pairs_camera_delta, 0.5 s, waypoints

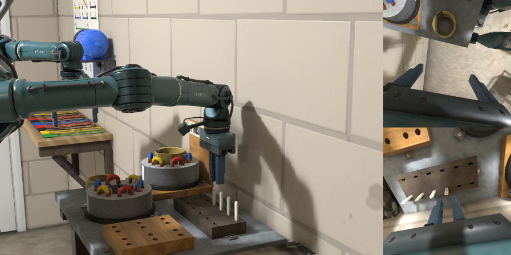R 65 128 1452, 2 98 20, -41 -17 90, 20. L -352 -21 1736, 3 98 21, -92 11 -38, 110. Base. Camera 1367, -2 -98 -20

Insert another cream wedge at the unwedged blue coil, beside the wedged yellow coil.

R: position x=+0 y=+25 z=+6 rotation rx=+0.5 ry=+0.5 rz=+0.1 | L: position x=+0 y=+0 z=+0 | base forward=+0 left=+0 turn_left=+0.0
